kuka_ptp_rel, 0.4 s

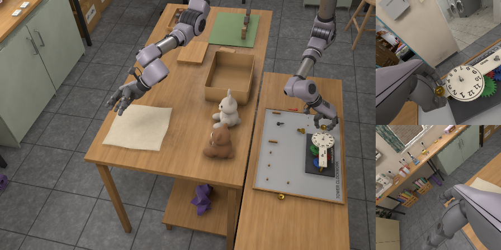R joints 48 -1 53 140 68 -34, 774 -276 354, 87 -8 -49, -31 -86 -40, 96, tips 15 -12 123, 26 105 124, 5 106 125, -16 106 122, -40 102 103. L joints -21 0 94 -36 -89 117, 219 384 91, 0 3 -100, 36 -93 -3, 29, tips 15 -25 124, 22 -69 125, 5 -69 125, -11 -40 66, -27 -38 59. Torso joints 675. Base. Camera 1383 535 1305, -53 -41 -74, -55 83 -6

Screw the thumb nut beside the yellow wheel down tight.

R: PTP_REL {A1 -0.15, A2 0.05, A3 0.23, A4 0.05, A5 0.06, A6 -0.11}
L: PTP_REL {A1 7.69, A2 3.71, A3 -4.07, A4 15.76, A5 -17.10, A6 23.45}
L: GRIP(28.9)
